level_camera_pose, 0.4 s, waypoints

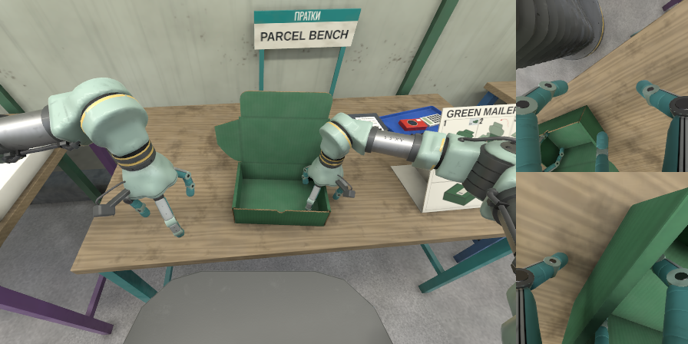R 181 566 412, -3 100 0, -100 -3 6, 100, tips 0 -58 146, 50 29 147, -51 29 147. L -186 420 263, 9 99 -5, -100 9 0, 100, tips 0 58 147, 50 -29 147, -50 -28 147. Base. Head 0 48. Camera 590, 0 75 67, 100 0 0
R545642353497600500400497506100t500500500i500500500m500500500 L453605316509599495400509500100t500500500i500500500m500500500 B500500500 E500500

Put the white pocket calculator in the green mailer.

R543616343500600499400500504101m501500500
